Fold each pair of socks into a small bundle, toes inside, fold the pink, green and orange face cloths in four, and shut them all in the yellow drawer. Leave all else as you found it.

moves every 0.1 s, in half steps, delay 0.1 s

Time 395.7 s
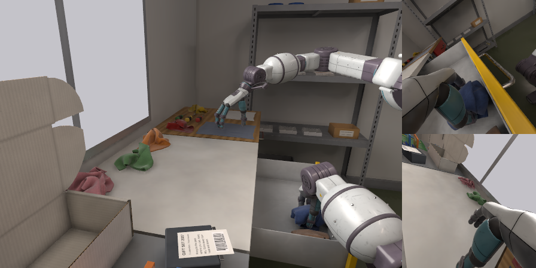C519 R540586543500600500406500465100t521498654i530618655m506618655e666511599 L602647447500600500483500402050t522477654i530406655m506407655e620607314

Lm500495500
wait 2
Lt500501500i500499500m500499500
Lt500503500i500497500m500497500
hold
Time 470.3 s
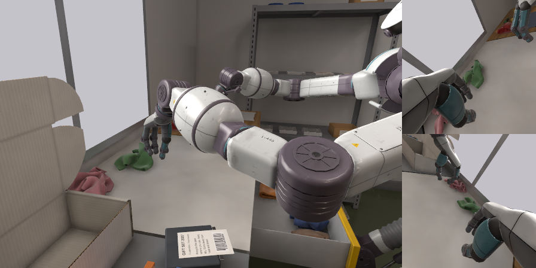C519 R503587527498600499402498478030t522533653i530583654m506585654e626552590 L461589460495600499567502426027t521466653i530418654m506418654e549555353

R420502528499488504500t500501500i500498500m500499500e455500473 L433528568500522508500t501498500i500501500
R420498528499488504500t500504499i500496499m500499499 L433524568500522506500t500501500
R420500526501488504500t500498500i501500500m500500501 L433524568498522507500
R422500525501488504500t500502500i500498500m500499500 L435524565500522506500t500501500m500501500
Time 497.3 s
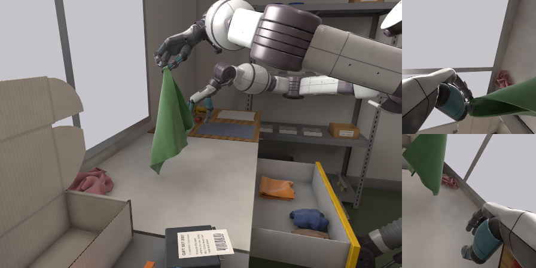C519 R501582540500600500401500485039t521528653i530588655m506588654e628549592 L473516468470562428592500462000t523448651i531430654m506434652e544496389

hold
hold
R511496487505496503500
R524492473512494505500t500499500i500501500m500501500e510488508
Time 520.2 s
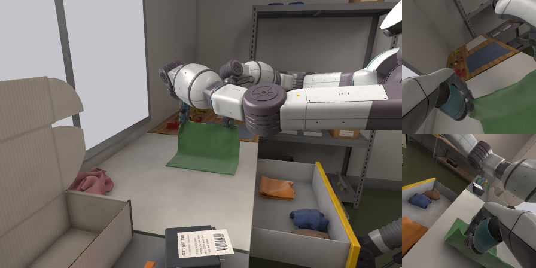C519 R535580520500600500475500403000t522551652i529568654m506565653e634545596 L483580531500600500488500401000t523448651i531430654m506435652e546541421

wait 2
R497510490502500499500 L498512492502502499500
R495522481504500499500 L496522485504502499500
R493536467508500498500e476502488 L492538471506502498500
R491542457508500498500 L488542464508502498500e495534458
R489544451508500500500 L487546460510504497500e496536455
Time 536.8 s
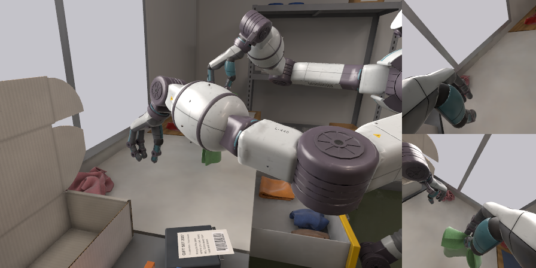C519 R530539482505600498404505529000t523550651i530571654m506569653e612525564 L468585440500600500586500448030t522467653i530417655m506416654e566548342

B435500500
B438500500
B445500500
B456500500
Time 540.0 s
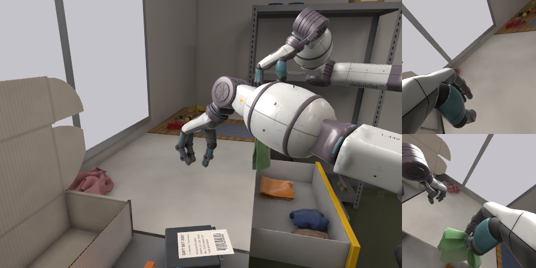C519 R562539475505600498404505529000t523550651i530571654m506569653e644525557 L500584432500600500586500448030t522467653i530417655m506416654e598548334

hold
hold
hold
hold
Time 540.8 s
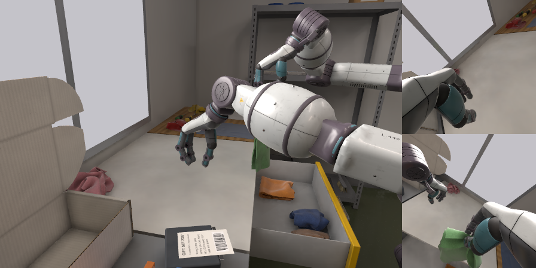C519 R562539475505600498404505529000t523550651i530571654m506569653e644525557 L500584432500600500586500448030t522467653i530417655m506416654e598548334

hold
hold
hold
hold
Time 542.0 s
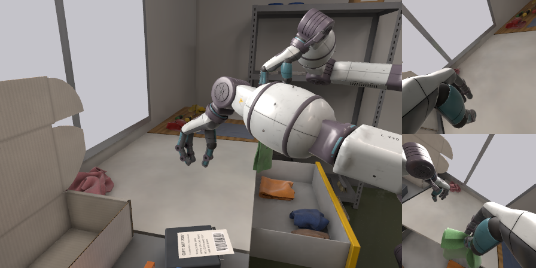C519 R569541470508600497405508529000t523550651i530571654m506569653e645521558 L500584432500600500586500448030t522467653i530417655m506416654e598548334

R548538477497500490500e508486508
R538550481497500490500t501521491
R535560484497500490500
R529570486497500490500
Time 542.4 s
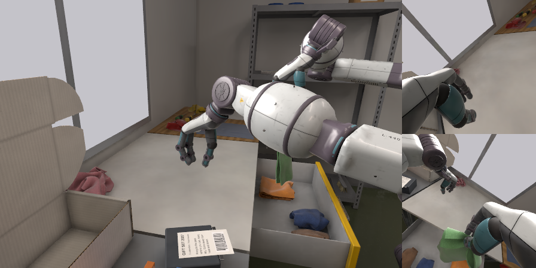C519 R579550465514599496405514529000t523550651i530571654m506569653e646522559 L500584432500600500586500448030t522467653i530417655m506416654e598548334

R526574489497500490500
R518572491e506534507
R511568493499500496500
R503564497
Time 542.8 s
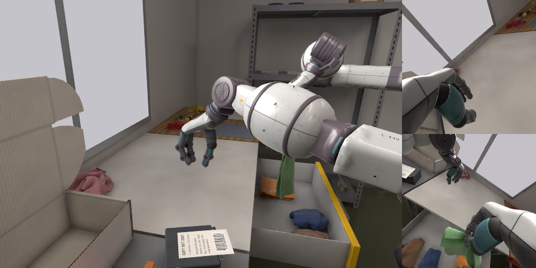C519 R584564463518598495406519529000t523550651i530571654m506569653e647529560 L500584432500600500586500448030t522467653i530417655m506416654e598548334

R502562499
R500558500
R500554500498500501500
R500552500e507524504
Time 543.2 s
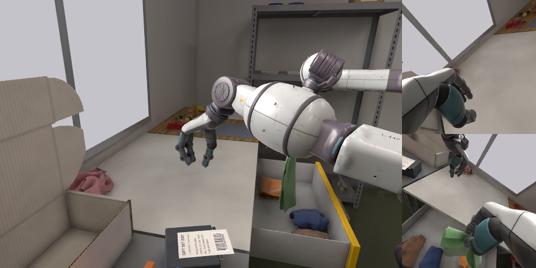C519 R584577463519598494406520529000t523550651i530571654m506569653e648537561 L500584432500600500586500448030t522467653i530417655m506416654e598548334

R500548500
R496544501
R488540503
R475536507
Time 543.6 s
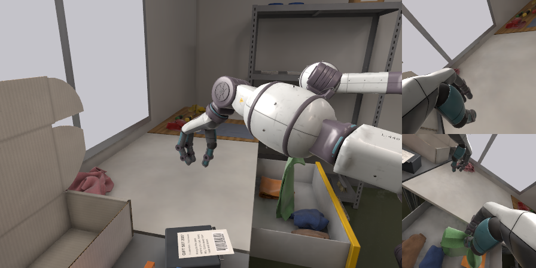C519 R583587463519598494406520529000t523550651i530571654m506569653e649541561 L500584432500600500586500448030t522467653i530417655m506416654e598548334

R461532508
R451530511
R447528512e494508491
R449528512
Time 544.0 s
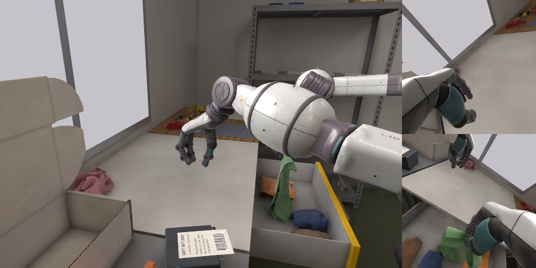C519 R575593465520598494406520529000t523550651i530571654m506569653e648544559 L500584432500600500586500448030t522467653i530417655m506416654e598548334

R453528511e495522489
R457530509501500504500e497532490
R457530509e498526492
R457528509502498506500e496514493
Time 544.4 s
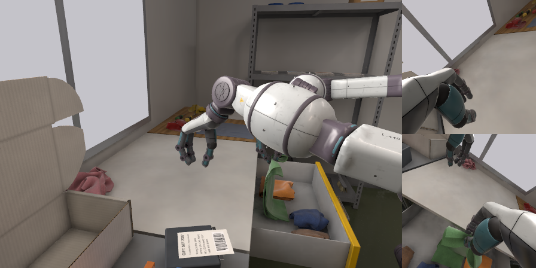C519 R565599468518598495406519529000t523550651i530571654m506569653e647548557 L500584432500600500586500448030t522467653i530417655m506416654e598548334

R459528509502498506500e496510493
R467522507502498506500
R478516504500500506500
R488508503
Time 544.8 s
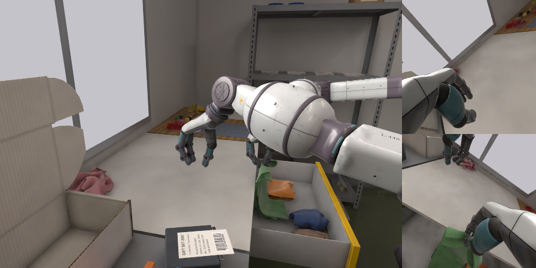C519 R559603469516599496405516528000t523550651i530571654m506569653e646550556 L500584432500600500586500448030t522467653i530417655m506416654e598548334

hold
hold
hold
hold
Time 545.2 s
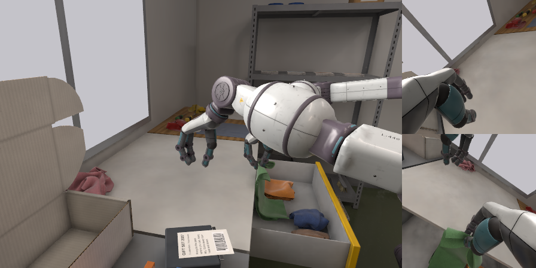C519 R558604469514599495405515528000t523550651i530571654m506569653e646551556 L500584432500600500586500448030t522467653i530417655m506416654e598548335

hold
R508508498501498502500
R514516498
R524528498501496502500
R528534497501494504500
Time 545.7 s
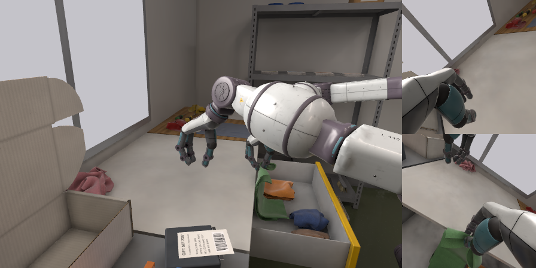C519 R560607469513599496405514527000t523550651i530571654m506569653e648552557 L500584432500600500586500448030t522467653i530417655m506416654e598548334

R532540496501494504500
R532538497501496502500e515514510
R534536497501496502500
R536536496501496502500
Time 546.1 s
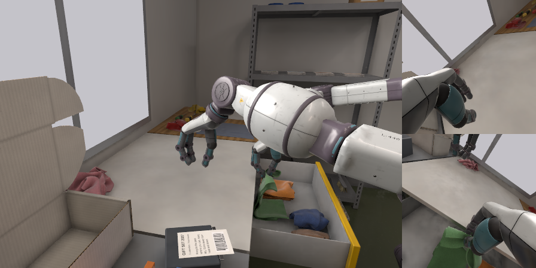C519 R567615468511599497403511523000t523550651i530571654m506569653e651556559 L500584432500600500586500448030t522467653i530417655m506416654e598548334

R536538496501494502500
R533536499
R531538498500494500500
R529540499500494500500
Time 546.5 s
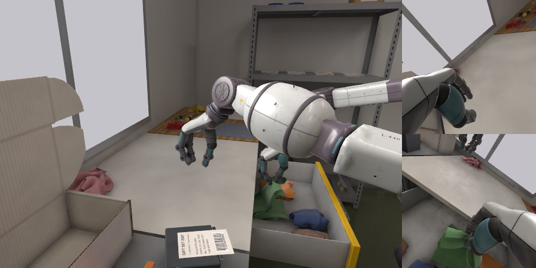C519 R574623468510599498402510519000t523550651i530571654m506569653e655560562 L500584432500600500586500448030t522467653i530417655m506416654e598548334

R527544499500494500500e517516510
R527546499500494500500e517514510
R521544501500494500500
R516544500500494500500
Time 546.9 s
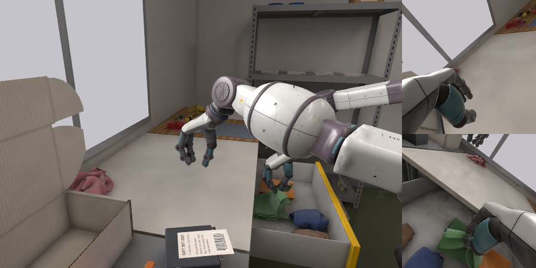C519 R579631468510600499402510516000t523550651i530571654m506569653e659564563 L500584432500600500586500448030t522467653i530417655m506416654e598548334

R509540502
R502538501
R496532501
R496532501
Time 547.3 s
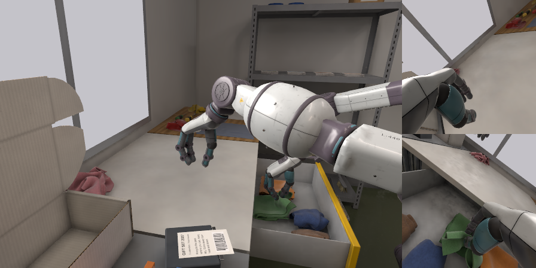C519 R580639468510600499402510514000t523550651i530571654m506569653e660568563 L500584432500600500586500448030t522467653i530417655m506416654e598548334

R494522502498500501500e499504498
R494516502
hold
hold
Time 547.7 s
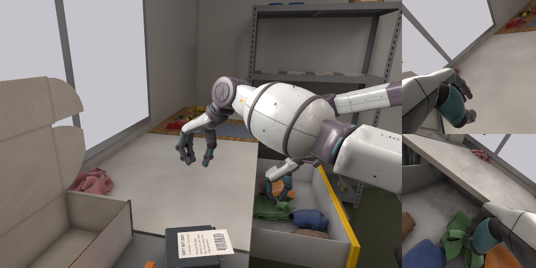C519 R579642468510599498402510514000t523550651i530571654m506569653e660568562 L500584432500600500586500448030t522467653i530417655m506416654e598548334

hold
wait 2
R498488501
R496476499501502502500
R494458500501504504500
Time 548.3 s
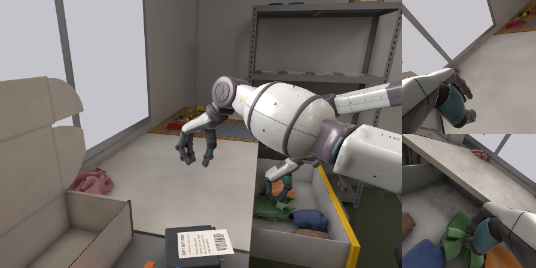C519 R578641468509600498402510514000t523550651i530571654m506569653e660568563 L500584432500600500586500448030t522467653i530417655m506416654e598548334

R496450499501504504500
R493442498501504504500e490474503
R493440498501506504500i499483493e488472501
R493436498501506504500e488470501
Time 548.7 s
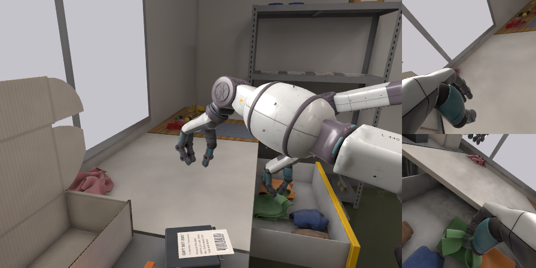C519 R577631468506600498402507518000t523550651i530571654m506569653e659563563 L500584432500600500586500448030t522467653i530417655m506416654e598548334

R497436497501504504500e488474501
R497432497502504506500e488472501
R499430496503504505500e488472501
R497428497e487468499
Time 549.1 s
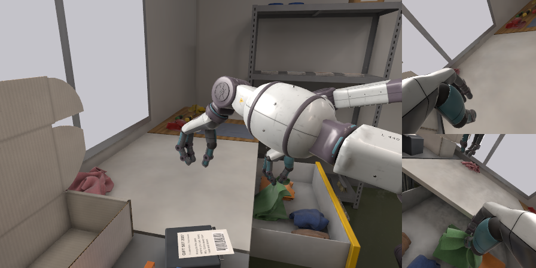C519 R576617468503600499402503521000t523550651i529571654m506569653e657558563 L500584432500600500586500448030t522467653i530417655m506416654e598548335

R497428497501504504500e484466496
R499428496
R499428496501504502500
R501430498502504499500
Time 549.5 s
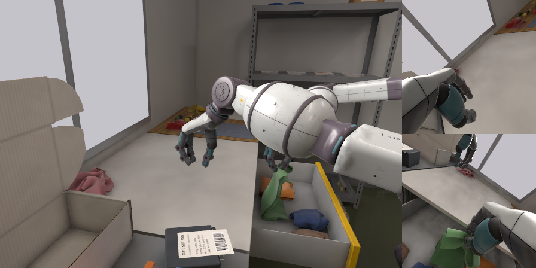C519 R575601467500600499403500524000t523550651i529571654m506569653e654552563 L500584432500600500586500448030t522467653i530417655m506416654e598548335

R507430496502506499500e484464494
R513432494500506500500e486466495
R519430493500506500500e486464495
R525434491500506500500e486468493
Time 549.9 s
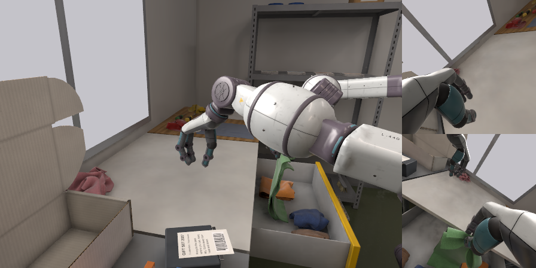C519 R577589466500600500404500527000t522550651i529571654m506569653e652546563 L500584432500600500586500448030t522467653i530417655m506416654e598548335

R527434491502506499500e486468493
R523448492501506498500e488476493
R517462493e490478492
R510482497
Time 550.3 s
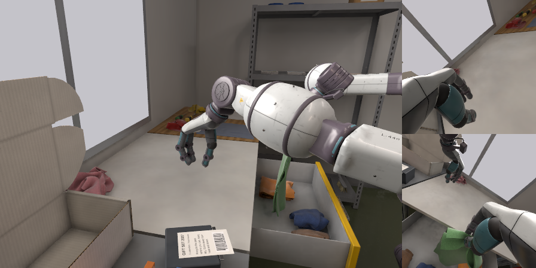C519 R582577464500600500405500531000t522550651i529571654m506569653e649540561 L500584432500600500586500448030t522467653i530417655m506416654e598548335

R504494499500502500500
hold
hold
hold
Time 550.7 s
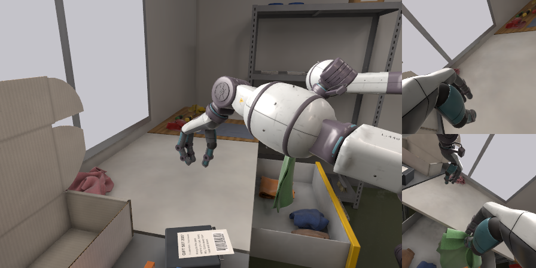C519 R583575464500600500405500532000t522550651i529571654m506569653e649540561 L500584432500600500586500448030t522467653i530417655m506416654e598548335

hold
hold
hold
hold
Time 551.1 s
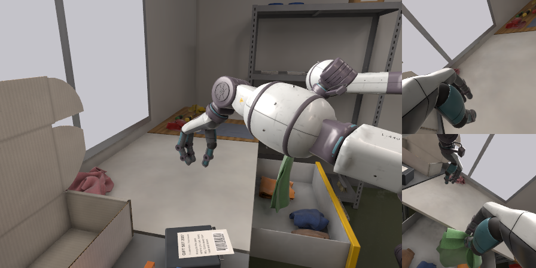C519 R583575464500600500405500532000t522550651i529571654m506569653e649540561 L500584432500600500586500448030t522467653i530417655m506416654e598548335

hold
hold
hold
hold
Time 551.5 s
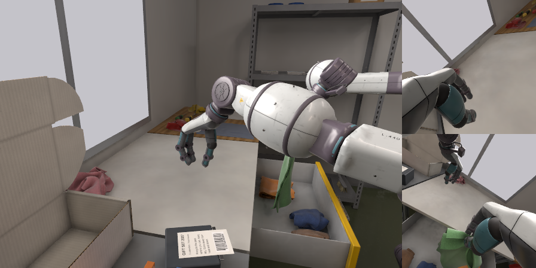C519 R583575464500600500405500532000t522550651i529571654m506569653e649540561 L500584432500600500586500448030t522467653i530417655m506416654e598548335

hold
hold
hold
hold
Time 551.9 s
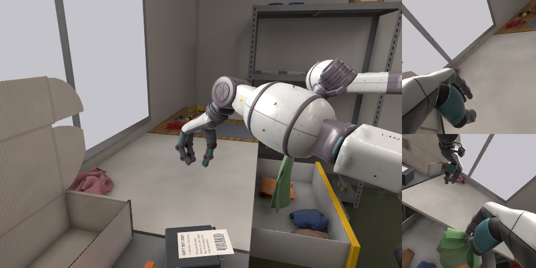C519 R583575464500600500405500532000t522550651i529571654m506569653e649540561 L500584432500600500586500448030t522467653i530417655m506416654e598548335

hold
hold
hold
hold
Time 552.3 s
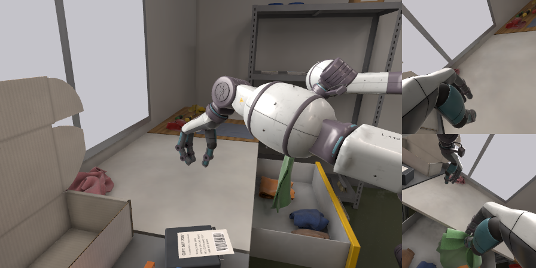C519 R583575464500600500405500532000t522550651i529571654m506569653e649540561 L500584432500600500586500448030t522467653i530417655m506416654e598548335

hold
hold
hold
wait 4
R514506496500498500500
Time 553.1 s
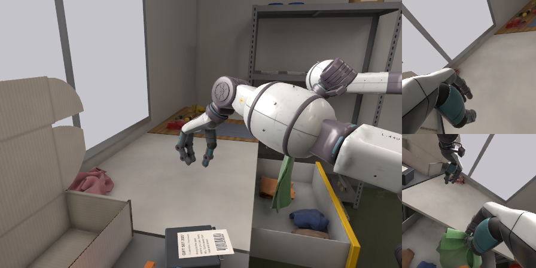C519 R583575464500600500405500532000t522550651i529571654m506569653e649540561 L500584432500600500586500448030t522467653i530417655m506416654e598548335

R528514495
R539522492500496500500
R539526492
R529528492500496500500
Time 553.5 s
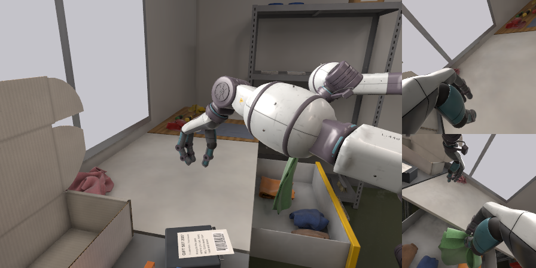C519 R589579462500600500405500530000t522550651i529571654m506569653e651542562 L500584432500600500586500448030t522467653i530417655m506416654e598548335

R514528496e505510503
R494526500e503506503
R478524504501500502500
R465522507501498504500
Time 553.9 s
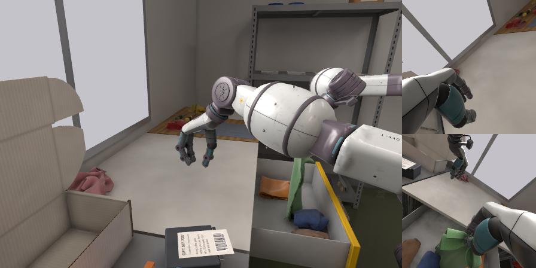C519 R589584462499600500404499529000t522550651i529571654m506569653e651544563 L500584432500600500586500448030t522467653i530417655m506416654e598548334

R459524509502498506500
R458526511502498508500t502521492
R461528508503500512500
R463532508504498515500e507516504
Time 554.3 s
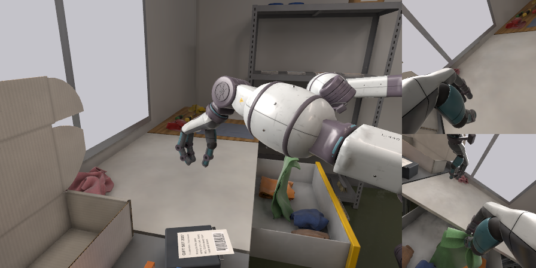C519 R581590464495600502404494528000t522550651i529571654m506569653e652547562 L500584432500600500586500448030t522467653i530417655m506416654e598548334

R465536507503498520500m500493497e509516504
R467540509504498522500t502521491
R471542508505498526500
R471542508507498527500
